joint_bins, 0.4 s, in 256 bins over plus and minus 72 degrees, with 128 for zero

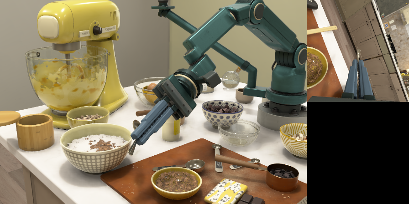R joints 27 51 70 115 18 -2, 530 -177 887, 91 -15 -39, 24 -57 79, 3. Camera 1026 115 1141, -84 -45 -31, -47 88 0

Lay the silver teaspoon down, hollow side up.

118 127 123 60 121 219 0
